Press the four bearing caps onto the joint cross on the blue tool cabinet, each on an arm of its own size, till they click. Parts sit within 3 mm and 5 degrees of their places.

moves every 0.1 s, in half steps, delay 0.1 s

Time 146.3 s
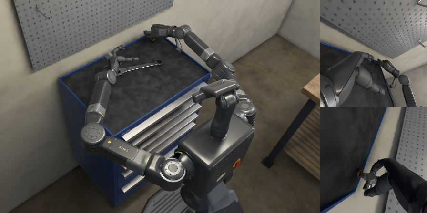C551 R520794627475551582405501470076t516500626i524591625m507591626r490543556l478542551e609781544 L489766548579512560561487422096t515512623i524394624m507393625r490460566l478461559e462765421

R500508496501500498500
R502506497i499490501
Rt498517501
hold
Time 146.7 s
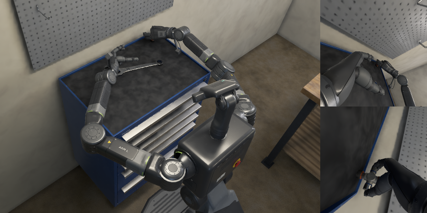C551 R519796627475551582405502470076t515501626i524591625m507591626r490543556l478542551e609782544 L488766548579512560561487422096t515512623i524394624m507393625r490460566l478461559e462765421

Ri499490500
hold
hold
R500502496e498498499
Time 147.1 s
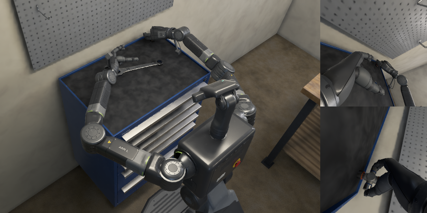C551 R519797627475551582405502470076t515501626i524591626m507591626r490543556l478542551e609782544 L489766548579512560561487422096t515512623i524394624m507393625r490460566l478461559e462765421

R500512496t499531499i499484500m499485498e498502499
R500516496t501546495i498477499m499478496e499508497
R501518494t501547494i498476499e499510497
R500526496t503547493i498475498m500476496
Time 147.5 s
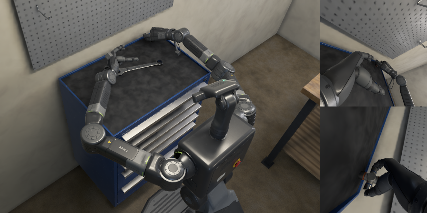C551 R519799627475550583405501470075t514501626i524591626m506591625r490543556l478542551e610782544 L489765548579512560561487422096t515512623i524394624m507393625r490460566l478461559e462765421

R501532498t506547493
R501536498t509547493
R501538498t511547493
R503538499t508547494
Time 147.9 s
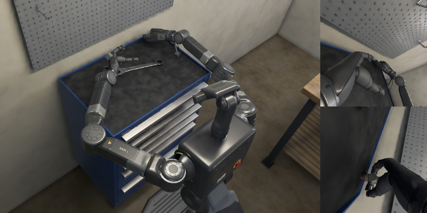C551 R519800627474549583405500470074t509502625i523590625m506591625r490543556l478542551e610784543 L489765547579511560561487422096t515512623i524394624m507393625r490460566l478461559e462766422

R503536499t508547494
R503520499
R502504501
R503488502
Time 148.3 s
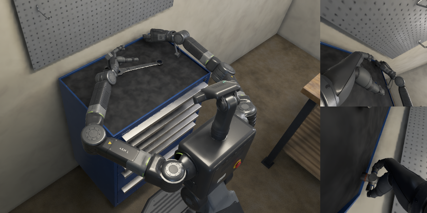C551 R519800626474549583405500470074t507502625i522590625m505591625r490543556l478542551e609784543 L489765547579511560561487422096t515512623i524394624m507393625r490460566l478461559e462766422

R504478498t507547494m500477496
R505478496t504547494
R503480495t500547493
hold
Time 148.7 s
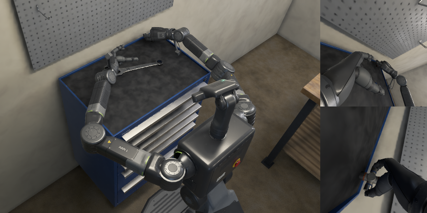C551 R519798627475551582405502470074t514501625i524590625m507590625r490543556l478542551e609782544 L488766548579512560561487422096t515512623i524394624m507393625r490460566l478461559e462765421

Rt499547493
hold
Rt499547493
hold
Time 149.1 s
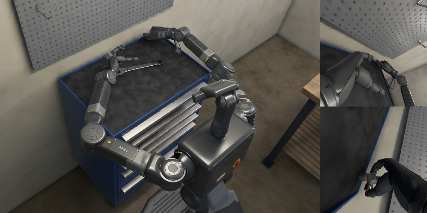C551 R520797627475551582405502470074t512501625i524590625m507591625r490543556l478542551e609782544 L488765548579512560561487422096t515512623i524394624m507393625r490460566l478461559e462765421

hold
hold
hold
hold
R500474496t500543495i498478499m499479497
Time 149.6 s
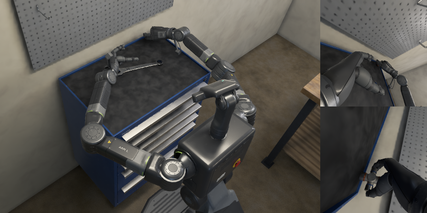C551 R519797627475551582405502470074t510502625i524590625m507591625r490543556l478542551e609782544 L489765548579512560561487422096t515512623i524394624m507393625r490460566l478461559e462765421

R499452493499500502500t499535497i499482499m500482497
R502434480490500501500t498530499i499484500m500484498
R504436468478500502500t499526499i498486500m499486498
R505446459469498503500t499524500i498487500m499487499
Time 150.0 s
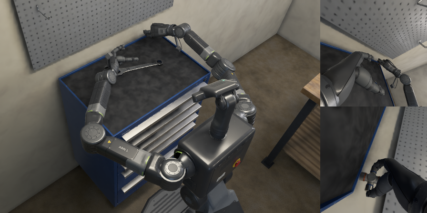C551 R519790626475553581405501470074t509501625i525590625m508591625r490543556l478542551e609778544 L488766548579512560561487422096t515512623i524394624m507393625r490460566l478461559e462765421

R506464453462498502500t500522500i498488500m499488499
R505476446461500501500t500521500i498489500m499489499
R506484441462500499500t499520500i498490500
R508490438463500497500t499519501m499490499e506484501
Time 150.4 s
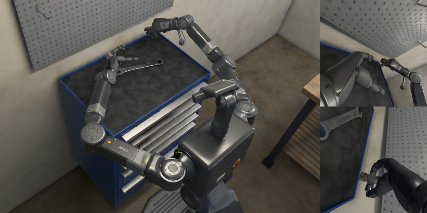C551 R521783616473572564405491470075t509501625i525590626m508591625r490543556l478542551e609773545 L488766548579512560561487422096t515512623i524394624m507393625r490460566l478461559e462765421

R509492436463500497500i499490500
R508496433462500494500t500519501
R506498432462500494500i499491500
R506498432462500494500m499491499
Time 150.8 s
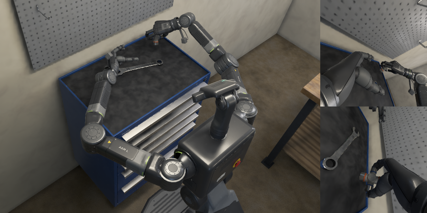C551 R522783602476588541405486474075t508500625i525590626m507591625r490543556l478542551e611771545 L489766548579512560561487422096t515512623i524394624m507393625r490460566l478461559e462765421

R507500435462500494500t500519501
R507502435463498493500
R508504433462498490500
R506506432463498488500m500491499
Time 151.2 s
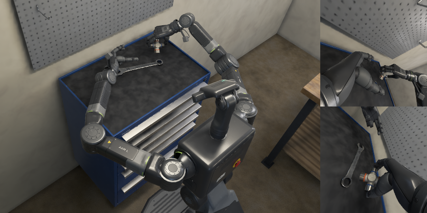C551 R524785588480597514404483478075t508500625i524590625m507591625r490543556l478542551e612771545 L488766548579512560561487422096t515512623i524394624m507393625r490460566l478461559e462765421

R506506432464498487500
R506508432464498487500t501519501
R505510434465500485500
R503516437466498483500t502518501e489506499
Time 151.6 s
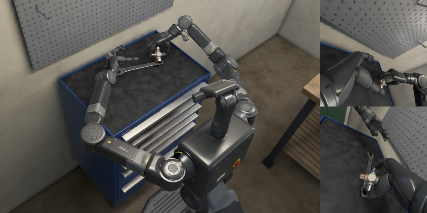C551 R526788573489599487403487481075t507500625i524590625m507591625r490543556l478542551e611773545 L488766548579512560561487422096t515512623i524394624m507393625r490460566l478461559e462765421

R504520440466498483500t503518501e487508499
R503526446465498480500e482514495
R502534451467496481500e478518494
R502546464477496484500
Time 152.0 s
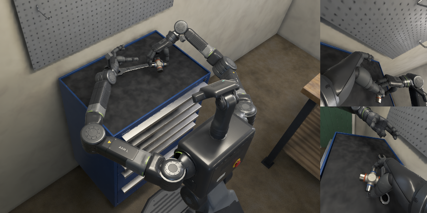C551 R527793559503592462402495482075t508500625i524590625m507591625r490543556l478542551e609776544 L489765548579512560561487422096t515512623i524394624m507393625r490460566l478461559e462765421

R502552476485498489500
R500542488
R500528496498500499500t503518501
R501510498
